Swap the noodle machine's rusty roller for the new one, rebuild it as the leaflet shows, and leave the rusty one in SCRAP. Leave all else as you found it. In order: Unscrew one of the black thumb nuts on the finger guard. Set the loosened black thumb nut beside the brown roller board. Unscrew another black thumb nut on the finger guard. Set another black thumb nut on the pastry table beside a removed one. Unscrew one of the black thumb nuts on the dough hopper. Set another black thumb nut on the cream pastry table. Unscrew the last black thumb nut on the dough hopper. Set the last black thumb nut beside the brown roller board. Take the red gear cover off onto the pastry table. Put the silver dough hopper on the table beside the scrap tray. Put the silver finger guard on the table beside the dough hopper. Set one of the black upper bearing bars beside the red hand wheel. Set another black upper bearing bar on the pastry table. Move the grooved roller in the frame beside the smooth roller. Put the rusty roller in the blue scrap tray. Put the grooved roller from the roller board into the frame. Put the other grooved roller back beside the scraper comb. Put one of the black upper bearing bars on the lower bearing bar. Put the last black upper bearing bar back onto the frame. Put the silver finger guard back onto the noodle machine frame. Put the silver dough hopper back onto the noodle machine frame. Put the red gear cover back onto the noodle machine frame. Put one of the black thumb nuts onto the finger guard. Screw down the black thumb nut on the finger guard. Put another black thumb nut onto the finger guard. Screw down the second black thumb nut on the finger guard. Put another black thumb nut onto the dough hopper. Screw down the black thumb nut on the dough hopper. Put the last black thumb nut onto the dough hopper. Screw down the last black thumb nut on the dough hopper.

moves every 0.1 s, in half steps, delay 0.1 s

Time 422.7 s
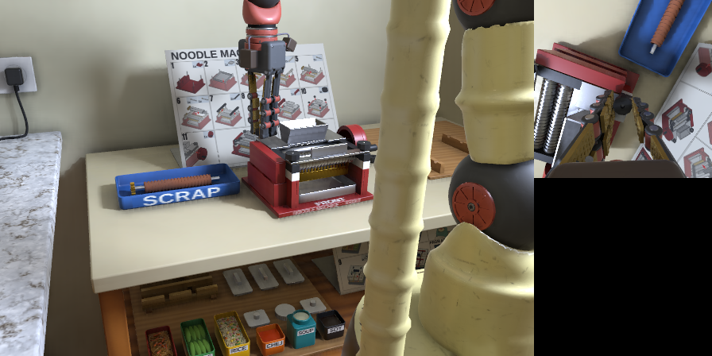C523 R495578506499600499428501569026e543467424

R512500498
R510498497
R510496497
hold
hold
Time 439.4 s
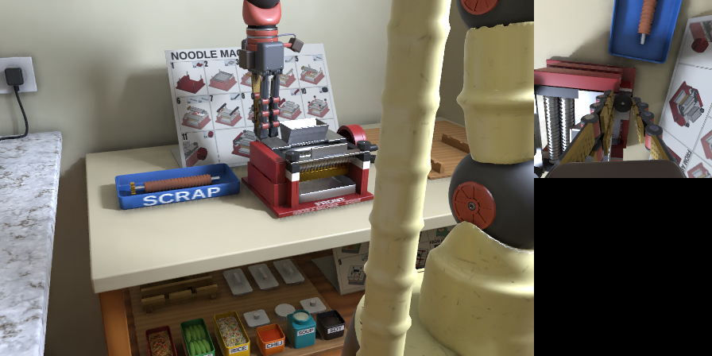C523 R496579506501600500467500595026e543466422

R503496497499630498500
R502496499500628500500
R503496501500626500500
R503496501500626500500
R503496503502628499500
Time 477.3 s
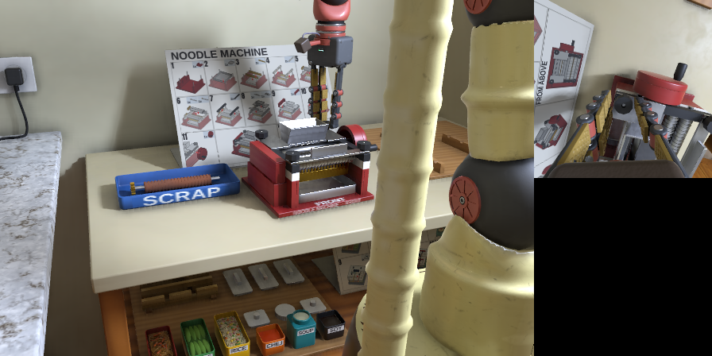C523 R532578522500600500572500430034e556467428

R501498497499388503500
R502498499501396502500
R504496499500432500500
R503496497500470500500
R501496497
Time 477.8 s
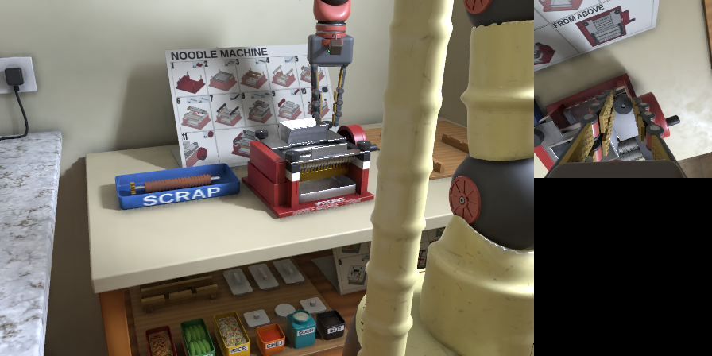C523 R532578522500600500600500509027e556467428

hold
hold
hold
hold
R501496497500544500500
R501496497500586500500
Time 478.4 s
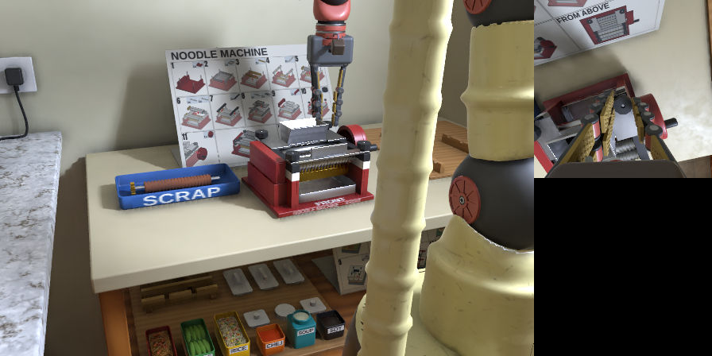C523 R532578522500600500599500510026e556467428

R501496497500610500500
R501496497501612497500
R501496497499612498500
R501496497499612498500
R499496498500612500500
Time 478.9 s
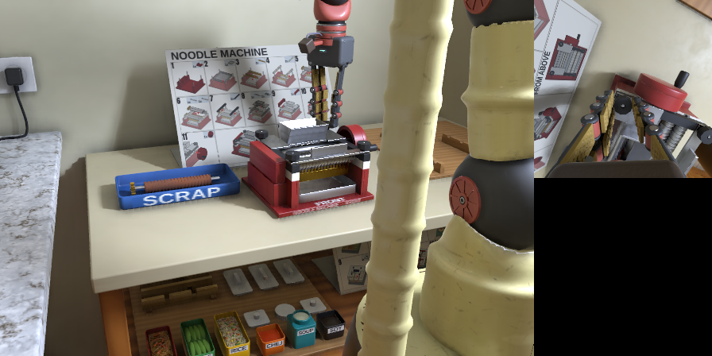C523 R533578522500600500567500426026e556467428

R499496498501612497500
R499496498499612498500
R499496498500612500500
R500496500500612500500
R500496500500612500514
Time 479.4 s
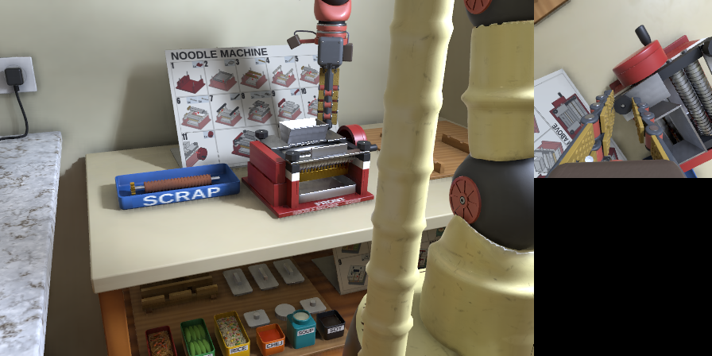C523 R533578522500600500477500403026e556467428

R500496500499612498508
R500496500501604497500
R500496500502568499500
R500496500500522500500
R501496497500462500500
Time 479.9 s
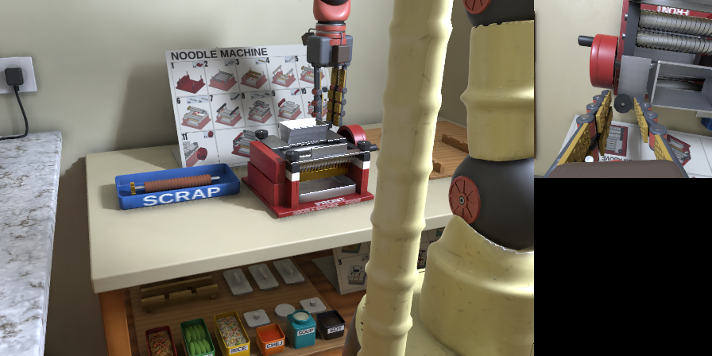C523 R532578522500600500415500447034e556467428

R502496499501416502500
R503498497501392502500
R503498497501388502500
R501498497500388500500
R502496499500390500500
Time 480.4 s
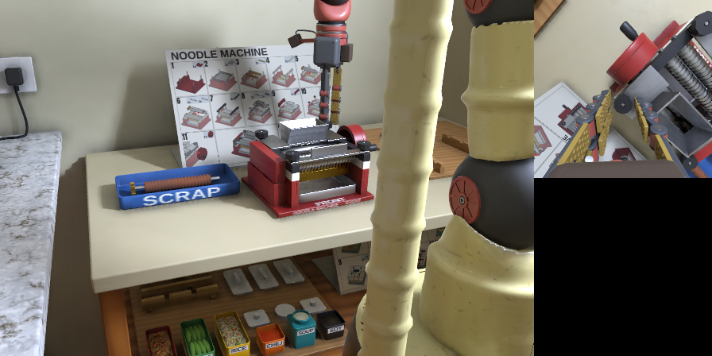C523 R532578522500600500483500401034e556467428

R502496499498390501500
R502496499499388503500
R501496497501388502500
R501498497501388502500
R501496497501388502500
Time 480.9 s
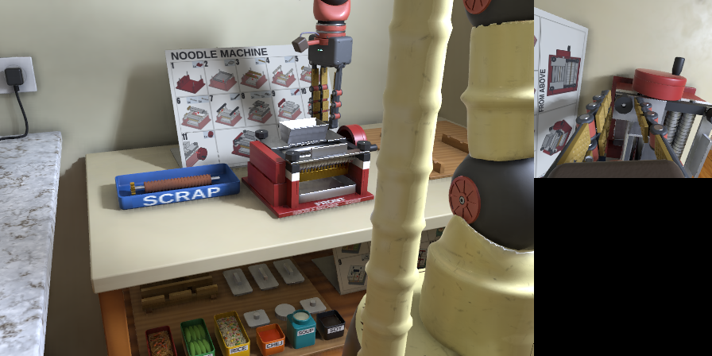C523 R532578522500600500572500430034e556467428

R502498499498388501487
R502496499500390500500
R502498499501396502500
R501496497501432502500
R503496497500478500500
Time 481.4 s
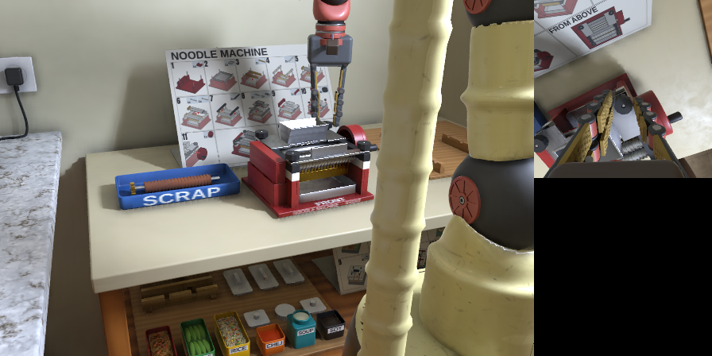C523 R532578522500600500600500506028e556467428

R501496497500538500500
R501496497500582500500
R501496497499608498500
R501496497499612498500
R501496497499612498500
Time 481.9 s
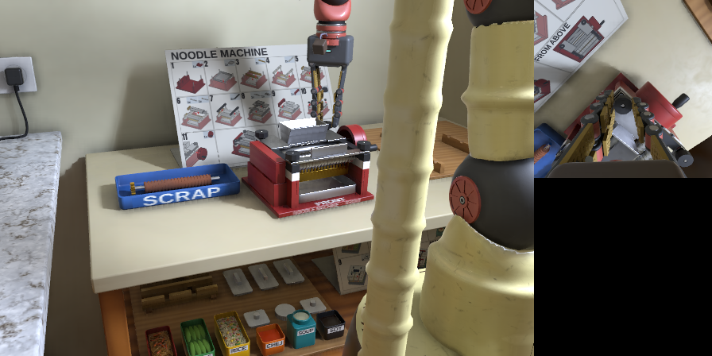C523 R532578522500600500590500456026e556467428

R501496497501612497500
R499496498501612497500
R499496498499612498500
R499496498500612500500
R500496500500612500500
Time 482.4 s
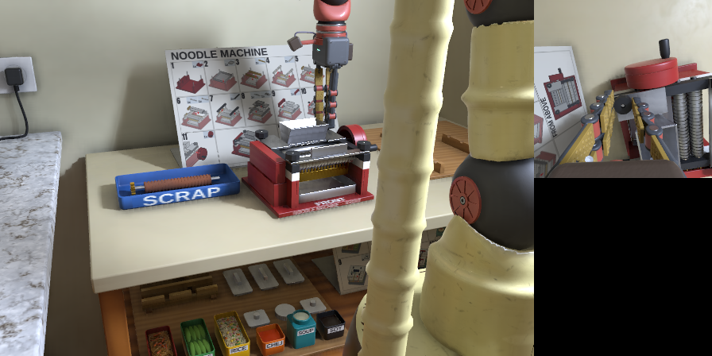C523 R533578522500600500505500400026e556467428

R500496500500610500500
R500496500500610500514
R500496500499612498508
R500496500501606497500
R500496500502570499500
